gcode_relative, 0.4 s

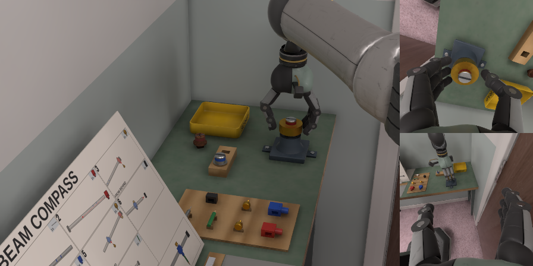R 464 -297 295, 65 58 -50, 68 -74 2, 126, tips 0 -75 145, 23 74 147, 0 74 147, -23 74 147. L 658 55 75, 0 1 -100, 47 88 1, 58, tips 0 38 145, 23 -36 146, 0 -37 147, -23 -36 146. Base. Camera -457 796 778, 80 -37 -48, -43 -90 -2

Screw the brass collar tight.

T2 G91 G1 X-2.3 Y0.2 Z-0.1 A-0.2 B-0.2 C48.9 S57.2
